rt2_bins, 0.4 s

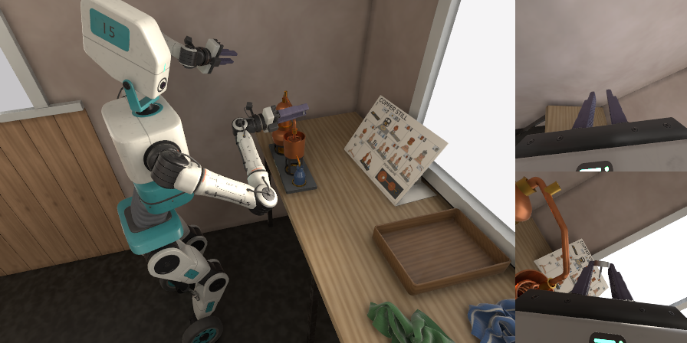R 614 -132 332, 97 -21 7, -18 -56 81, 35. L 503 237 464, 86 41 -31, 45 -30 84, 27. Base. Camera -60 -1006 914, 36 69 -62, 86 -50 -6

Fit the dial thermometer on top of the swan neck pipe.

0 140 193 165 218 76 147 206 128 128 128 128 128 128 202 128 128 128
